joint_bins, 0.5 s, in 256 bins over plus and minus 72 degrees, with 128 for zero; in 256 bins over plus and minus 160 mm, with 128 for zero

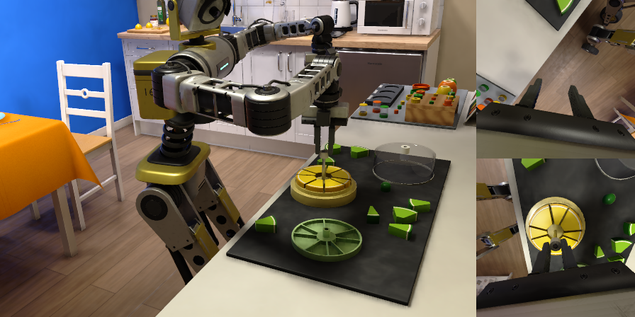R joints 88 34 -85 110 -90 95 -12, 396 -97 956, 0 0 -100, 100 -3 0, 21. L joints 98 84 -87 118 -84 99 -43, 344 371 996, 0 0 -100, -98 -21 0, 53. Torso joints 394. Base. Camera 480 -1226 1411, -25 89 -39, 97 25 -5

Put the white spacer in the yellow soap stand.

120 128 122 127 118 120 127 0 128 128 128 128 128 128 128 122 128 128 128 128
